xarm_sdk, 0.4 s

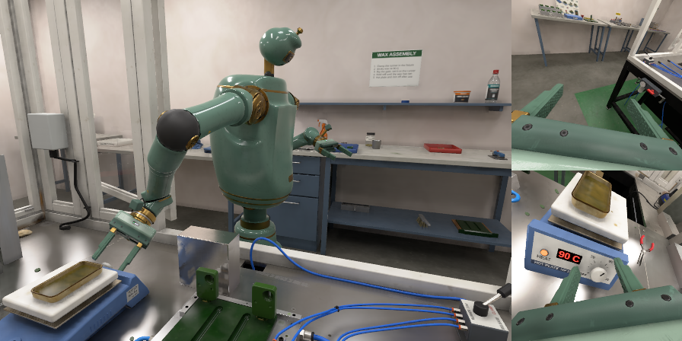R -158 -606 69, -10 -81 -58, -80 -27 53, 58. L 307 308 222, 80 -49 -34, -53 -85 -3, 110. Base. Camera 427 -1114 459, -35 91 -22, 93 36 0
right.set_servo_cartesian([-157.8, -605.7, 69.3, 137.4, -38.6, -41.2])
right.set_gripper_position(451)
left.set_servo_cartesian([307.3, 307.8, 221.6, -174.6, -69.9, -37.3])
left.set_gripper_position(850)
base.move(0.0, 0.0, 0.0)

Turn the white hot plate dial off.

right.set_servo_cartesian([-166.6, -602.2, 58.1, 137.4, -38.5, -41.3])
left.set_servo_cartesian([307.4, 307.9, 221.6, -174.6, -69.9, -37.3])
